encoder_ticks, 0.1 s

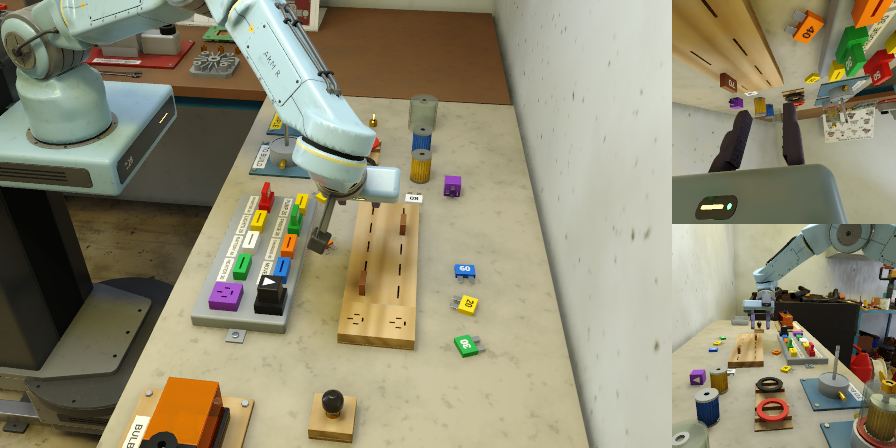R joints 18 63 -31 63 -89 -112 71, 620 -241 100, 1 60 -80, -100 0 -1, 38. Torso joints 506. Camera 709 -975 620, -11 79 -61, 99 14 0
2258,2759,1691,2764,1035,774,2858,38,506

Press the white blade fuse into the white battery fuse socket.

2187,2758,1664,2774,1019,841,2864,38,506
